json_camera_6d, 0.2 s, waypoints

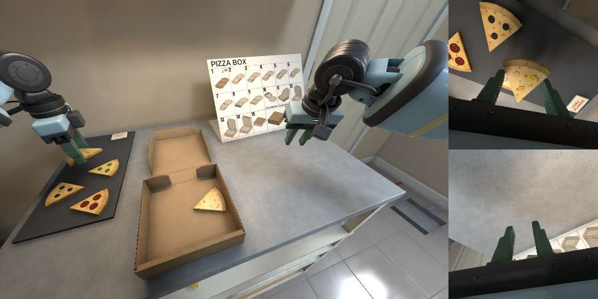R 204 -26 441, 1 55 84, -100 -3 3, 30. L -404 7 435, -1 77 64, -50 -56 66, 60. Base. Head 3 39. Camera 361, 0 -78 -63
{"right": {"position": [0.204, -0.026, 0.441], "rotation": [-0.041, 0.837, -0.546, -0.999, -0.031, 0.027], "gripper": 0.030}, "left": {"position": [-0.404, 0.007, 0.435], "rotation": [-0.865, 0.312, -0.392, -0.501, -0.555, 0.664], "gripper": 0.060}, "base": [0.000, 0.000, 0.000], "head": [0.048, 0.681]}

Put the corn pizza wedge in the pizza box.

{"right": {"position": [0.204, -0.026, 0.441], "rotation": [-0.041, 0.837, -0.546, -0.999, -0.032, 0.026], "gripper": 0.030}, "left": {"position": [-0.355, 0.026, 0.412], "rotation": [-0.823, 0.356, -0.442, -0.567, -0.520, 0.639], "gripper": 0.055}, "base": [0.000, 0.000, 0.000], "head": [0.047, 0.679]}
